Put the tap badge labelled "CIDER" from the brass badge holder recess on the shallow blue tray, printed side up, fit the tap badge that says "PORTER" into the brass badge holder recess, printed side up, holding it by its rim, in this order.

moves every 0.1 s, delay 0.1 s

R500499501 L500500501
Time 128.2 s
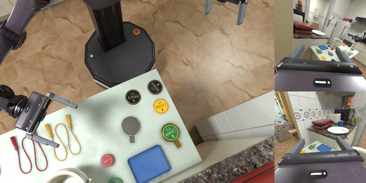C574 R445659270593507464464497407110e373689360 L568662361478507403404480520110e540701469

R503501502
R509505502500499502500
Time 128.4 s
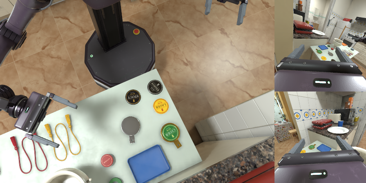C574 R446659270593507464464497407110e373689360 L568662361478507403404480520110e540701469

R519512502501499504500
R529518502502499506496
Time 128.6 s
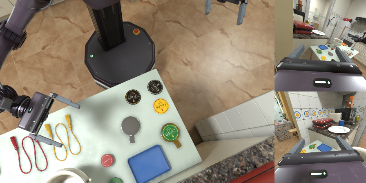C574 R450662270593510465465497406110e373689359 L568662361478507403404480520110e540701469

R537524503502498507500
R542527503503497508500 L500499502
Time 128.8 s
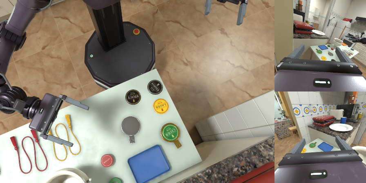C574 R458667270593516467467497406106e373689357 L568662361478507403404480520110e540701469

R544529503503497509500
R544529503503498509496e507497480
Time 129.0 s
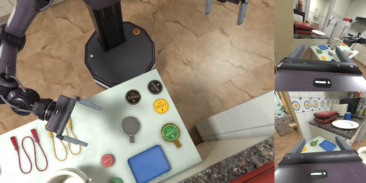C574 R468674271593523470470497405106e374687353 L568662361478507403404480520110e540701469

R544529504503498509500e511499477
R544529504503497509500e514499475
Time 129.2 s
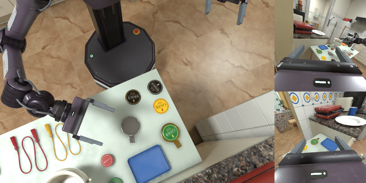C574 R478680271591530472472497404102e376687348 L568662361478507403404480520110e540701469

R544529503503497509500
R544529503503498509496
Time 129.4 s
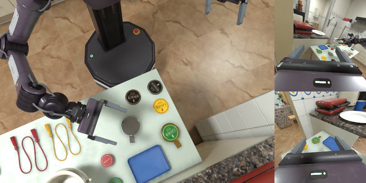C574 R488687272590536475474498403102e380687342 L568662361478507403404480520110e539701469

R544530503503498509500
R543529503503497509500e534506476
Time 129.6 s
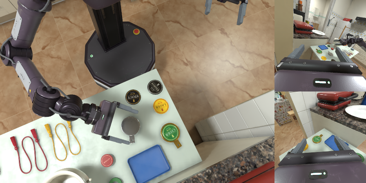C574 R497694272587543477476498403098e386687337 L568662361478507403404480520110e539701469

R543529503502497509500e539507478
R544529504502498509497e541506481
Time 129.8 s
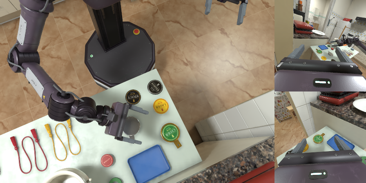C574 R507700273585549480478498402098e394689332 L568662361478507403404480520110e539701469

R542531503503498508500
R539532502503498507500
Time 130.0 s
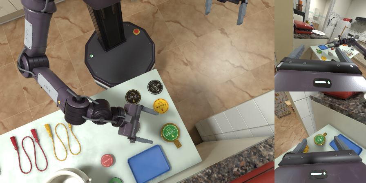C574 R517707273582555483480499402095e403690329 L568662361478507403404480520110e539701469

R532532502502498506500
R525529501501499504500
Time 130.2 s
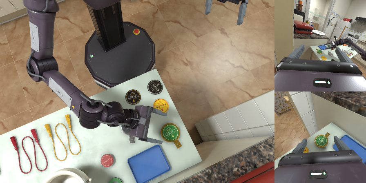C574 R524714273579559485482500402095e410690326 L569662361478507403404480520110e539701469

R516523500500500502500
R509516500
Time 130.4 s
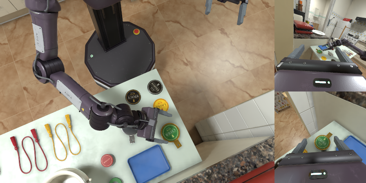C574 R528720273578561486482500402095e414691326 L569662361478507403404480520110e539701469

R504511500
R502507500
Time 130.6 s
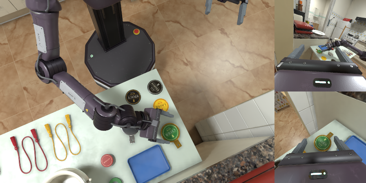C574 R530723273578561485482500402095e415691327 L568662361478507403404480520110e539701469

hold
R500500501
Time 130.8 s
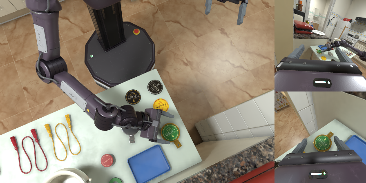C574 R530724273578561485482500402095e415692327 L568662361478507403404480520110e539701469

hold
hold
R499499500
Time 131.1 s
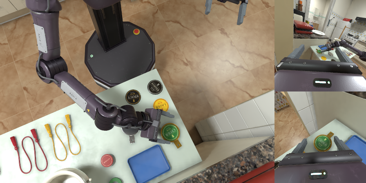C574 R530724273578561485482500402095e415692327 L568662361478507403404480520110e539701469

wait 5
R498498501
hold
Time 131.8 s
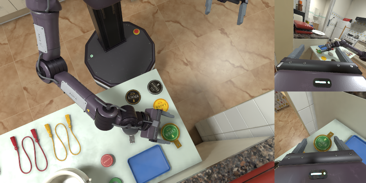C574 R530724273578561485482500402095e415692327 L568662361478507403404480520110e539701469

R499499501
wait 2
R502504498
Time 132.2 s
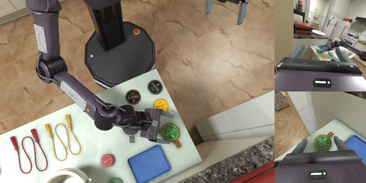C574 R530724273578561485482500402095e415692327 L568662361478507403404480520110e539701469

R504510496500499500500
R505516495
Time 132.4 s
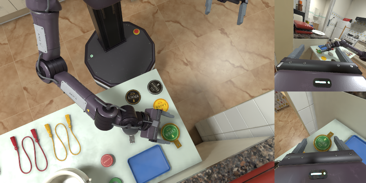C574 R531725273578561486482500402095e416691326 L568662361478507403404480520110e539701469

R505519494e512502501
R503518497e510503502
